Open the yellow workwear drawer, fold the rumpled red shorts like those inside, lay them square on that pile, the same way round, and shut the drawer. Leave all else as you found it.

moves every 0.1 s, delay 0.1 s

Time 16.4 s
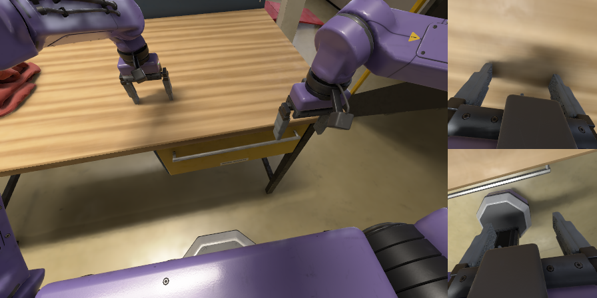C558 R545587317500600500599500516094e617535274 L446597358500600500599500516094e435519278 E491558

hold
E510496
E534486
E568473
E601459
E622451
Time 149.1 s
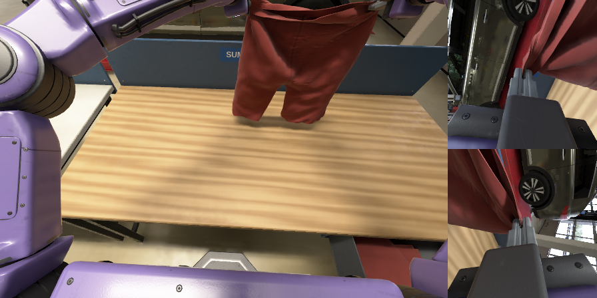C555 R601539396506546588504411546004e616558279 L515539402531541585514587453004e436531300 E503554

R502514536512500499500 L501514536511498498500
R501519525509500499500 L501519525508499499500
R501526509 L500525510
R500531495501500500500e511517491 L499531496501500500500e490506504
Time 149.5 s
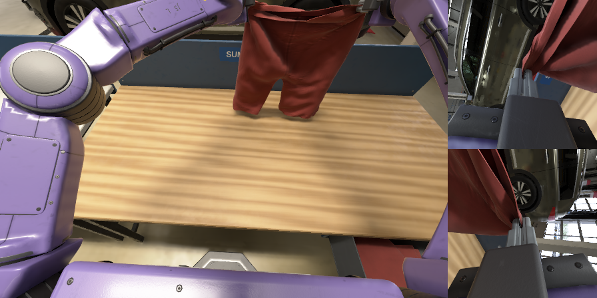C555 R601545411507533594503405532004e612562283 L516545416530528591516593466004e443538303 E503554

R499538482497500500500e518518483 L497538482497500500500e480502501
R499542472494500501500e521517477 L497542472494501500500e475499499
R498545465492500501500 L497545465492501501500e474497497
R498545461491500501500 L497545461492501501500
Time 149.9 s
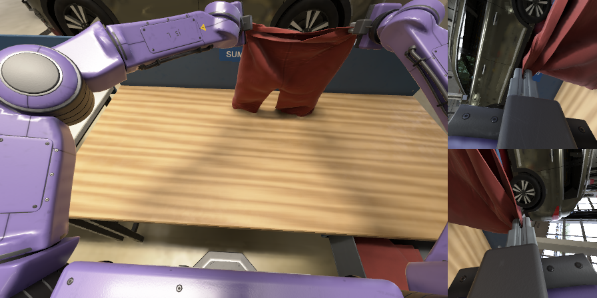C555 R601557406507535594503406535004e617567279 L516557411531531590516592463004e437539304 E503554

R498545460490500500500 L498544460491501501500
R498543461490500500500 L498542462491501501500
R498541463491500500500 L497540464491501501500
R498539465492500501500 L497539466492501501500e485503499
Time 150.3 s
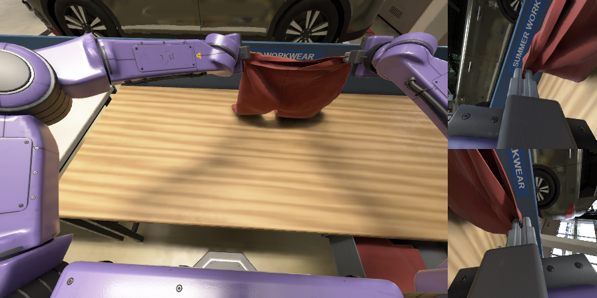C555 R600574391507546589503411545004e625571268 L515575397532541585514587453004e429538304 E503554

R498537466492500501500 L497537467493501501500e486505500
R498536466492500500500 L498536467493501501500e488505500
R498535466491500500500 L498535466492502501500e490504500
R499535466491500500500 L498534466492501501500
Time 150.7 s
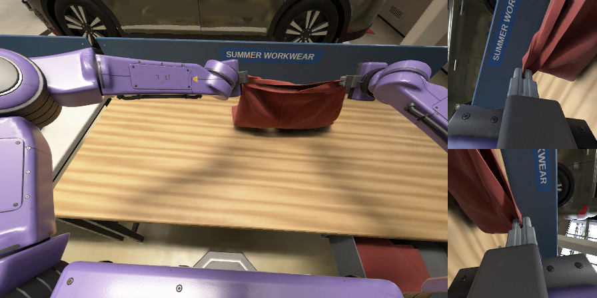C555 R599588380507553584504415553004e629572259 L514588385532549581512583445004e424539303 E503554

R499535465491500501500 L498534466491501501500
R498535465491500501500 L498534465491501501500
R498535464490500500500 L498534464491502501500
R498535463490500500500 L498535463491502501500
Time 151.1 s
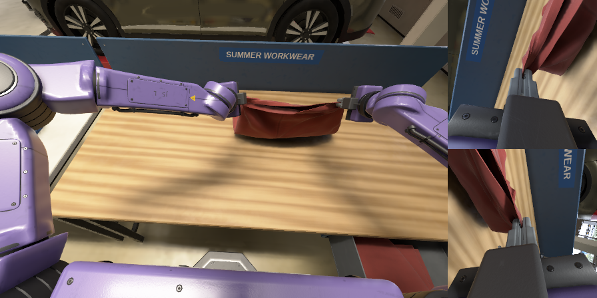C555 R599600367506562578505421562004e632573250 L513600373533557575511577437004e422540303 E503554

R498535462489500500500 L497535462490502501500e494506501
R498534461489500501500 L497534462490502501500e495507502
R498533461489500501500 L497533461489502502500e496507502
R498532461489500501500 L498532461489501502500
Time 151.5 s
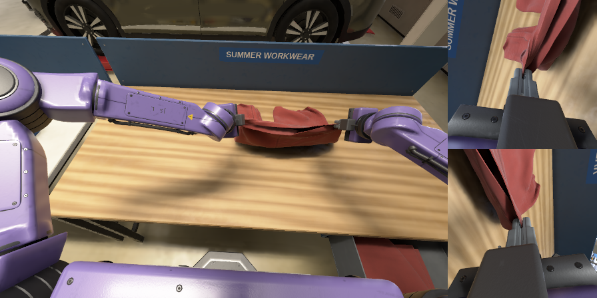C555 R598613354506571570505430571004e633573242 L513613359534566567508569428004e420542303 E503554

R498531461489500500500 L498531461489501502500
R498529461489500500500 L498530461489502501500
R498528461488500500500 L497528461489502501500
R497527461488500501500 L497527461489502501500e498509503
